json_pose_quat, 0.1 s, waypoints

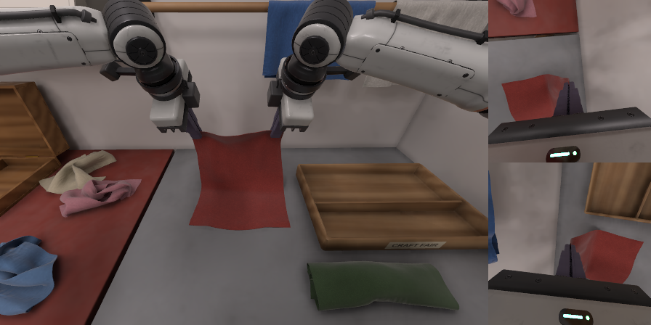R 594 -80 181, 55 7 -83, -83 0 -55, 2. L 593 121 179, 55 -7 -83, 84 0 55, 2. Base. Camera 157 0 412, 80 0 -60, 0 -100 0
{"right": {"position": [0.594, -0.080, 0.181], "rotation": [0.228, -0.684, 0.669, -0.181], "gripper": 0.002}, "left": {"position": [0.593, 0.121, 0.179], "rotation": [0.225, 0.683, 0.671, 0.180], "gripper": 0.002}, "base": [0.000, 0.000, 0.000]}

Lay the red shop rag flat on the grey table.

{"right": {"position": [0.614, -0.080, 0.163], "rotation": [0.237, -0.682, 0.666, -0.188], "gripper": 0.003}, "left": {"position": [0.612, 0.121, 0.160], "rotation": [0.228, 0.683, 0.670, 0.181], "gripper": 0.003}, "base": [0.001, 0.000, 0.000]}
